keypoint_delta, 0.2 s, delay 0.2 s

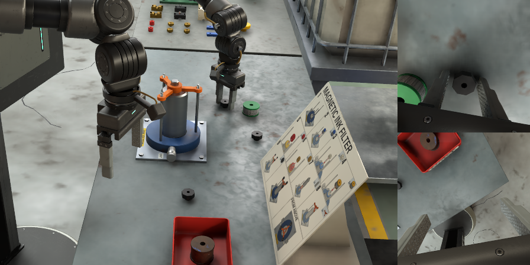R -116 664 967, 0 100 0, -38 0 -92, 110. L 135 931 1687, 0 100 0, -69 0 72, 44. Base. Camera 947, 3 53 85, 100 -5 0

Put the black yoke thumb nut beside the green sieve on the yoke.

R500500500 L500500500514499484485499514 B500500500
